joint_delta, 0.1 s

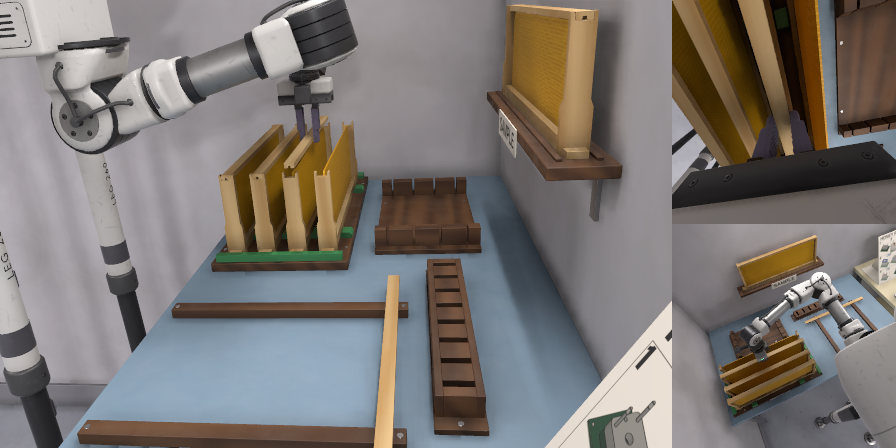R joints 3 105 -86 113 105 -88 21, 495 368 192, 0 -1 -100, 100 0 0, 18. Torso joints 646. Base. Camera 714 -818 458, -14 92 -36, 99 12 -7

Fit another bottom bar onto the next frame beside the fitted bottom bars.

R497497498499496503502482 B500500500
